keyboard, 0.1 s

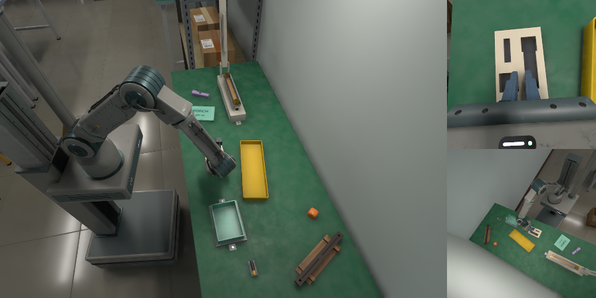R -27 864 586, -12 80 59, 98 0 21, 11. Base. Camera 888, 0 79 61, 100 0 0

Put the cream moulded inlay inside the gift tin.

> r3 x3
